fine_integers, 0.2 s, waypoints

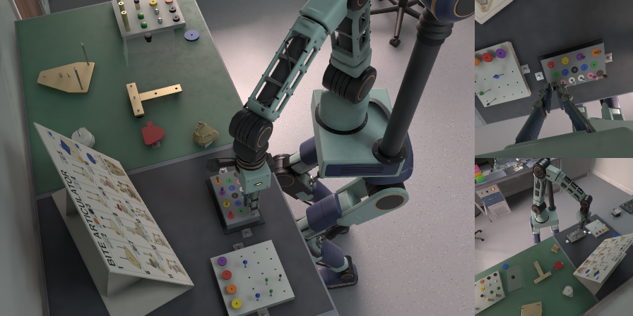R 299 322 70, 0 0 -100, 30 -95 0, 14. Base. Camera 325 976 1138, 0 -60 -80, -100 1 -1
29889,32234,6996,-31024,-4764,38,1378,0,0,0

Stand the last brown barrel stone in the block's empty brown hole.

29902,32239,7000,-31027,-4764,48,2076,-9,-12,0
